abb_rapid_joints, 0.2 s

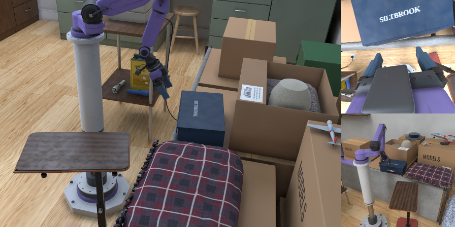R joints 50 -69 65 134 6 -48 8, 391 -13 765, 48 9 -87, 11 -99 -4, 94. Camera 715 -1478 1565, -17 83 -52, 97 23 5
MoveAbsJ [49.9,-69.2,65.5,133.6,5.7,-48.1,8.5], vmax, fine, tool0;
g_MoveTo 94.0;

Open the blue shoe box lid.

MoveAbsJ [53.1,-72.5,80.6,126.1,7.0,-64.9,7.6], vmax, fine, tool0;
